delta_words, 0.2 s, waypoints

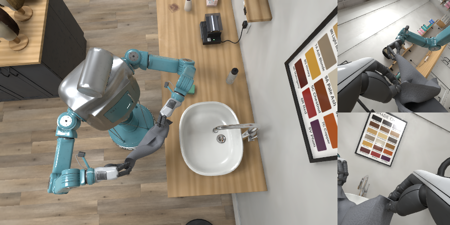R -213 932 56, 57 75 33, 82 -53 -21, 0, tips 14 39 125, 21 49 125, 3 52 127. L -69 994 251, -28 79 -55, 39 61 68, 0, tips 20 -49 121, 21 -62 124, 5 -45 124. Camera 2260, -4 95 30, 100 4 0

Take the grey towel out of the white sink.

R right 11 up 18 away 3 tipnear 8 cw 4 tipright 2t506541478i497474485m502484491 L left 5 down 23 near 10 tipaway 2 ccw 2t501474484i499515494m501510493
